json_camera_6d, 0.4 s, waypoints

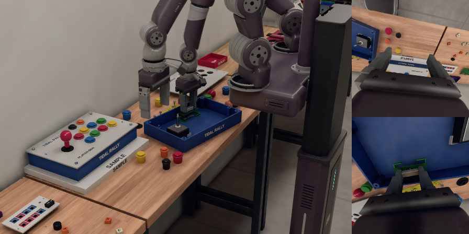R 49 -40 1967, 2 90 45, -70 33 -64, 42. L -61 -29 1498, 1 90 44, -51 39 -77, 94. Base. Camera 893, -1 -90 -44
{"right": {"position": [0.049, -0.040, 1.967], "rotation": [0.716, 0.301, -0.630, -0.698, 0.328, -0.637], "gripper": 0.042}, "left": {"position": [-0.061, -0.029, 1.498], "rotation": [0.862, 0.217, -0.458, -0.506, 0.387, -0.770], "gripper": 0.094}, "base": [0.000, 0.000, 0.000]}

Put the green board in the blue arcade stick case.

{"right": {"position": [0.049, -0.037, 1.969], "rotation": [0.716, 0.304, -0.628, -0.698, 0.325, -0.638], "gripper": 0.039}, "left": {"position": [-0.060, -0.029, 1.498], "rotation": [0.862, 0.219, -0.457, -0.507, 0.387, -0.771], "gripper": 0.094}, "base": [0.000, 0.000, 0.000]}
